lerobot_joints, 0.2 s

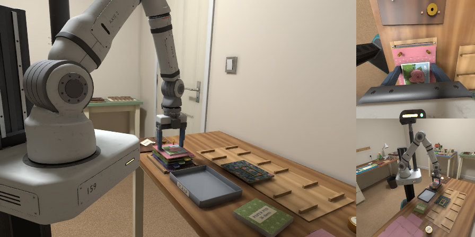R joints -73 34 126 0 20 116, 184 401 66, 0 0 -100, 68 73 0, 83. Torso joints 542. Base. Camera 477 -403 363, -31 93 -22, 94 32 4
{"j1.pos": -72.9, "j2.pos": 33.9, "j3.pos": 125.6, "j4.pos": -0.3, "j5.pos": 20.4, "j6.pos": 116.1, "grip.pos": 76, "t1.pos": 541.5, "forward.pos": 0.0, "left.pos": 0.0, "turn_left.pos": 0.0}

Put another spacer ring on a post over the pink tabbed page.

{"j1.pos": -72.9, "j2.pos": 32.6, "j3.pos": 125.8, "j4.pos": -0.3, "j5.pos": 21.5, "j6.pos": 116.1, "grip.pos": 80, "t1.pos": 541.6, "forward.pos": 0.0, "left.pos": 0.0, "turn_left.pos": 0.0}
